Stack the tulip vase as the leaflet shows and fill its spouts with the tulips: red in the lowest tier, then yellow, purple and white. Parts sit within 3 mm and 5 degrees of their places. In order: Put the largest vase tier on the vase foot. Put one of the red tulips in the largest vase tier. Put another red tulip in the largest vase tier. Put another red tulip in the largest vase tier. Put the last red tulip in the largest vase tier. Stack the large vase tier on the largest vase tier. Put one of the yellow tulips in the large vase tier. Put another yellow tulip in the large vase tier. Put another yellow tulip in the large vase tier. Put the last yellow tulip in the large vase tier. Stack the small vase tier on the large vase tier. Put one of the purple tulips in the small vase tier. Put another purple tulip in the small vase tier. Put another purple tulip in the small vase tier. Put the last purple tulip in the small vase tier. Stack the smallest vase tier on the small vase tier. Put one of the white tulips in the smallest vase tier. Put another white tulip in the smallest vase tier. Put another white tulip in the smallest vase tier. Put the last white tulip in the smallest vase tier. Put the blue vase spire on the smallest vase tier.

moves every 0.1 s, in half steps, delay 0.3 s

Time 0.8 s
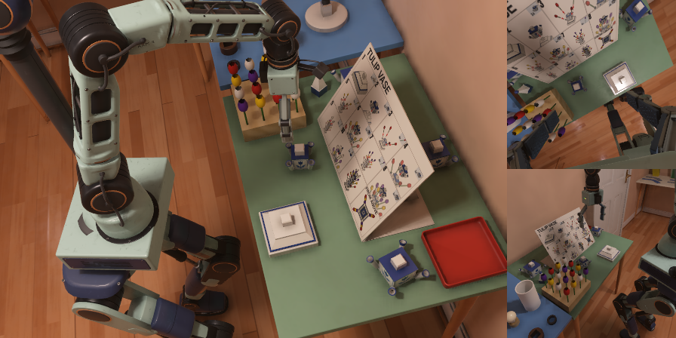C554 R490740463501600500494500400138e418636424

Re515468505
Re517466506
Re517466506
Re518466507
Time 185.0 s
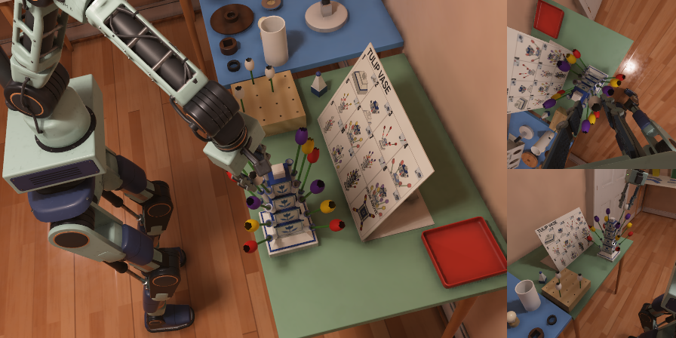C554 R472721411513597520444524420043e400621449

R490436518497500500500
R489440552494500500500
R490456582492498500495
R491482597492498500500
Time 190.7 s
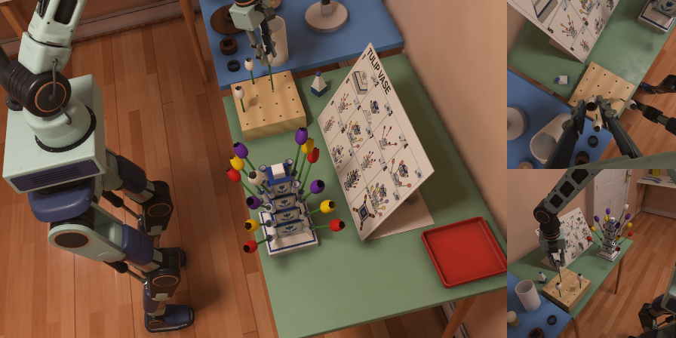C554 R475757532516598493447502415027e401634506

R516438410501496504500
R516440410501496504500
R516440410501494504500
R517442408501492504500
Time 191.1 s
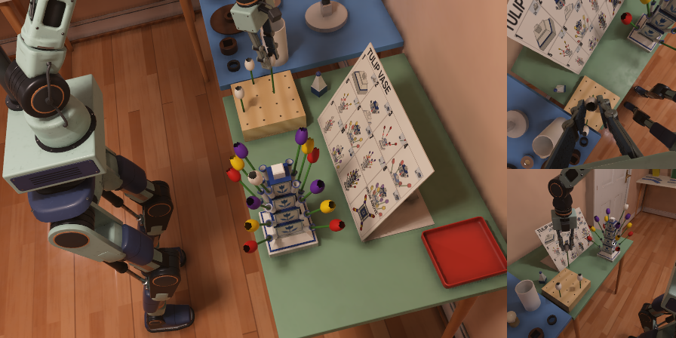C554 R479741510514599495451503413027e399625492

R516446410501492504500
R517448408503492506500
R517448406504492504500
R517450403504492504500
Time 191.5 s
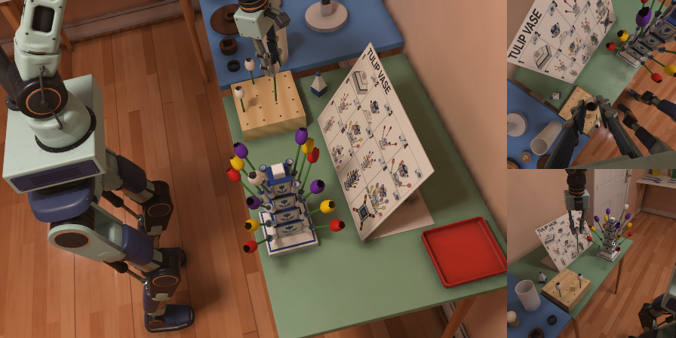C554 R482728490511599498456503410027e396620480

R517452403503490506500
R517452403504488507500
R517452406504490507500
R520450403503490506500
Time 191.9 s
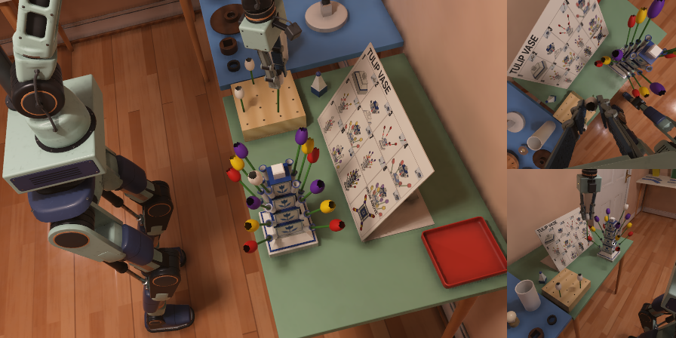C554 R486717469507600502462504407027e397619471

R522458404504490504500
R524466401504490504500
R529474397503490506500
R533484396503492506500
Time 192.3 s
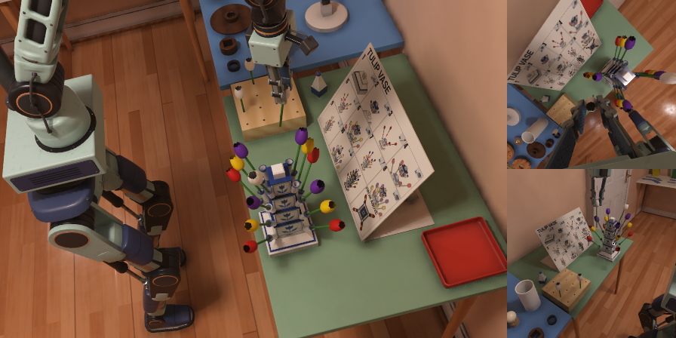C554 R490707448503600506469506405027e402621463

R533500396504492504500
R532514400503492503500
R523528420501494501500
R512534446
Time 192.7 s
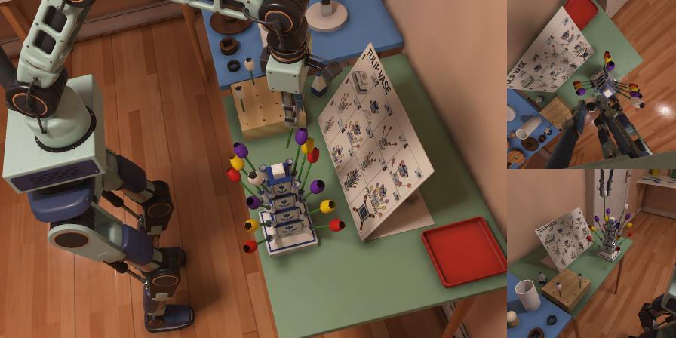C554 R496704428498600508475507404027e414631452

R503524475
R500510492
R500502500500500500500
R500500500
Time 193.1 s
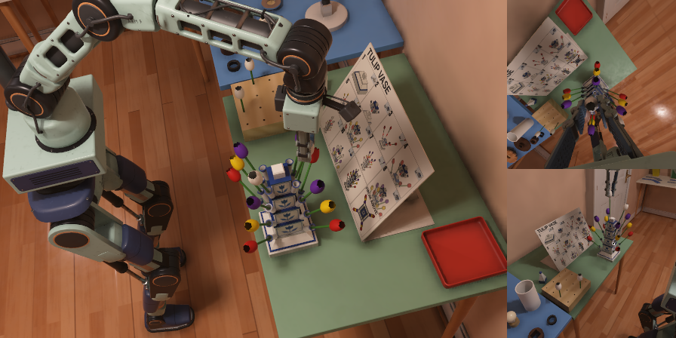C554 R499710416497600509477508403027e420638444

hold
hold
hold
R499510501
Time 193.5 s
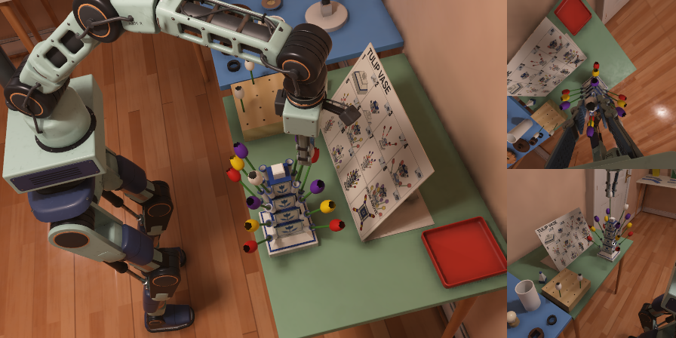C554 R499710415497600509477508403027e420638444

R496522501499500499500
R493532501
R491536503
R493538504
R494536506
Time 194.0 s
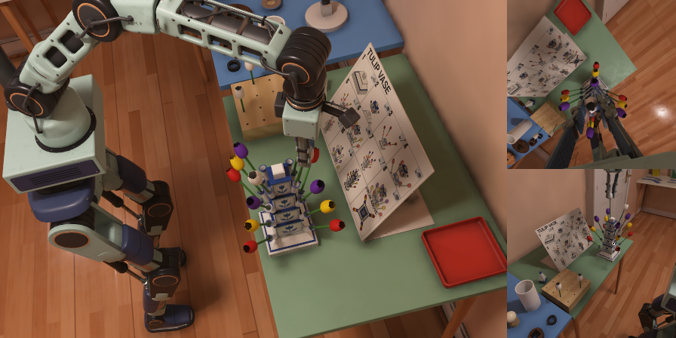C554 R498714416497600509477508403027e419637445

R496524504
R496512501
hold
hold
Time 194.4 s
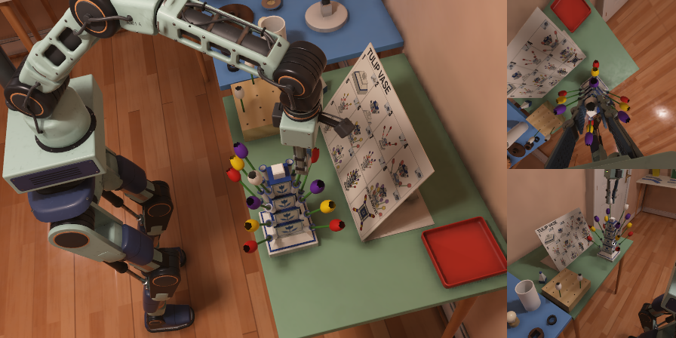C554 R496722417497600509477508403027e419637446

hold
R500500500501500499516
hold
R500500500500500500500
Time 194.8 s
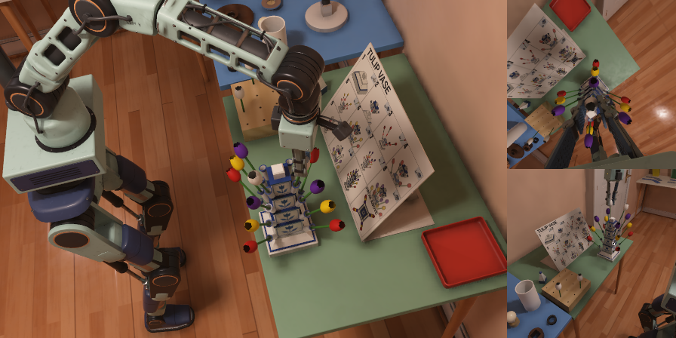C554 R496722417498600509477508403027e419636446

hold
hold
hold
R501490499
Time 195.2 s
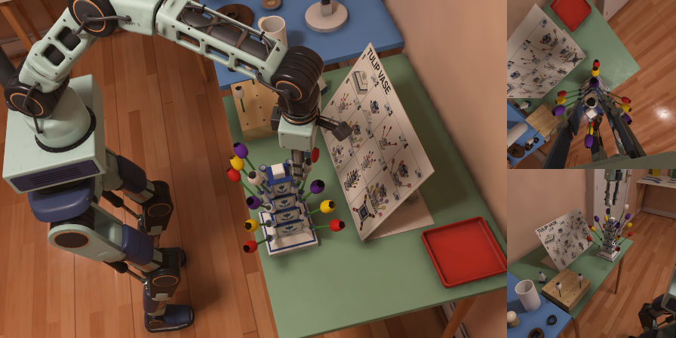C554 R496722417498600509478509403043e419636446

R500476497
R499458499
R496440507
R487436529500496500500
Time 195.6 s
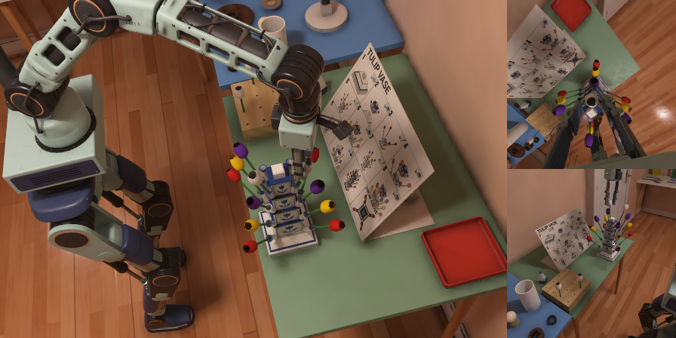C554 R496720416498600509478508403043e418636446

R473446562499492499500
R462468587499490499495
R454496600497490500500
R456522601497488500500
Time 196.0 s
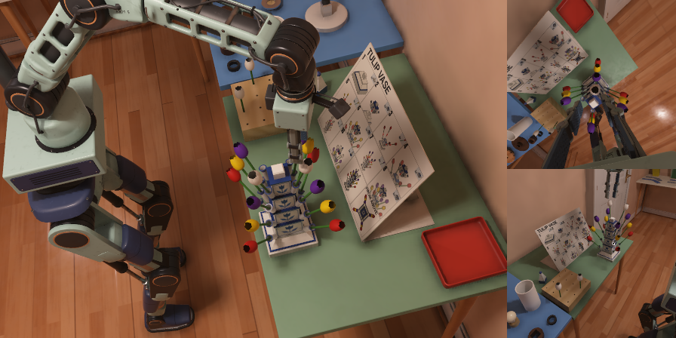C554 R492707425499600509481508402043e413630449

R460540597499488499500
R461550593500490500500
R460556591500490500500
R462556590499488499500
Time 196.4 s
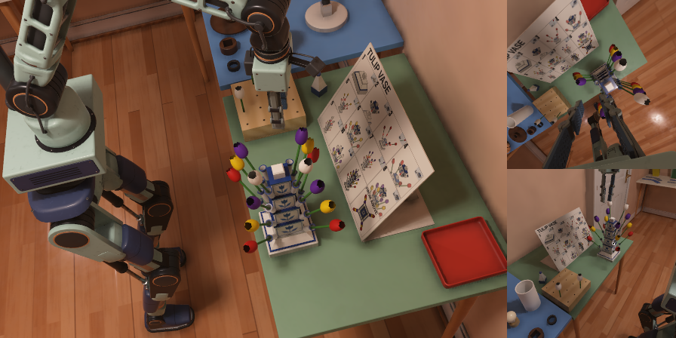C554 R483712447499600506490506401038e401621459

R460558591499488499500
R460558588497490500500
R462558587499490499500
R462558590499488499500
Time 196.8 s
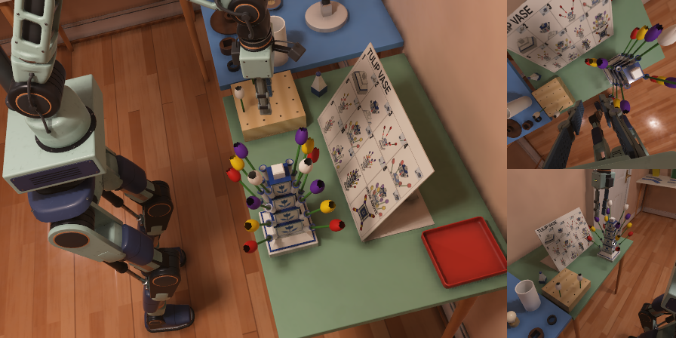C554 R475725466500600505498505400038e396618465

R462558590499486499500
R462560590499486499500
R464558587499488499500
R463560588499488499500
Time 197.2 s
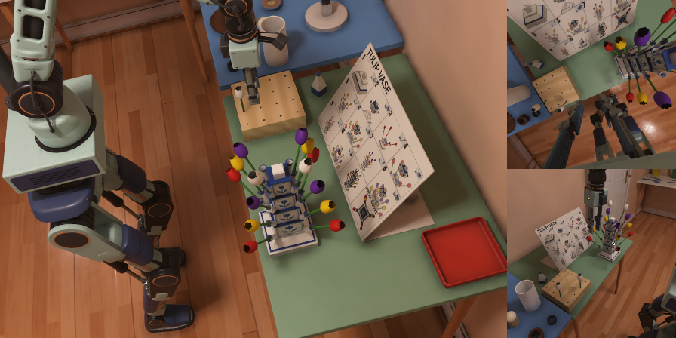C554 R467738486500600503507503400038e395618471

R463562586499488499500
R463566586499488499500
R466568583499490499500
R470566570499492499500
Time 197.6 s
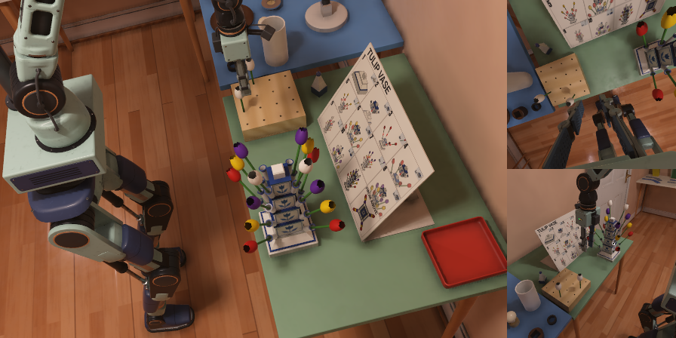C554 R459751505501600502516502401038e397620479

R478556552
R485538531501498499500
R494520514
R499506504
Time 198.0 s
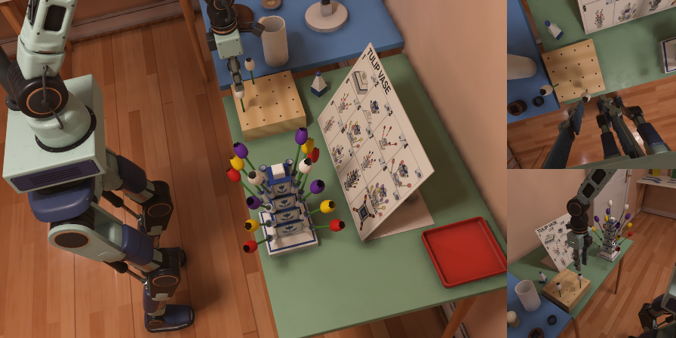C554 R453764519502600500521500402038e402626490

hold
hold
hold
hold
hold
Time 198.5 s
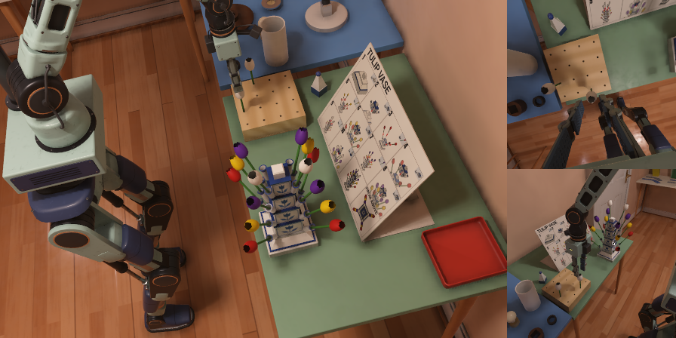C554 R452766520502600501521501402038e403628491

R501516499
R503534500500500503500
R503552500
R503556500
R500540500
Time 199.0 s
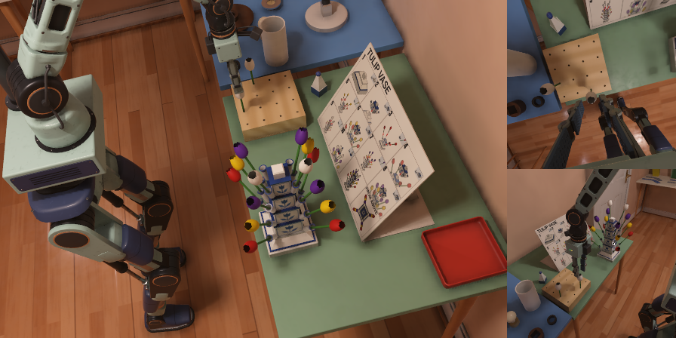C554 R453769520501600501521501402038e405630492

R501516501
hold
R500500500
R500500500500500500484
